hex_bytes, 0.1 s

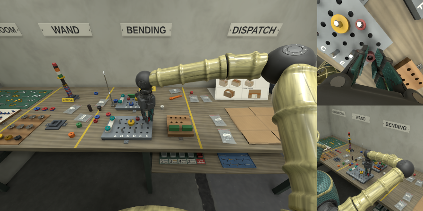R -62 467 508, 0 100 1, 87 0 49, 20. Base. Head 7 37. Camera 1321, 0 60 80, 100 0 0

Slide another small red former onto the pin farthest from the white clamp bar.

7FB7FC81D800800800FF5800800800800800
